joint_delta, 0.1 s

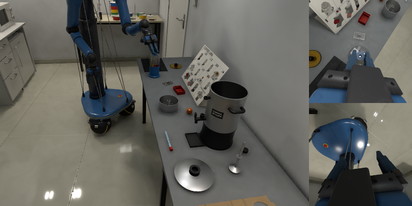R joints 10 -35 99 0 -73 -5, 136 -225 636, -15 3 -99, -9 -100 -2, 94. L joints -24 20 96 -4 -76 5, 638 -13 959, 61 -20 -76, -31 -95 0, 26. Torso joints 685. Base. Camera 1499 -1276 1520, -46 69 -56, 82 57 3

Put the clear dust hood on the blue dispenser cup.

L500498497500507500475 B500500500
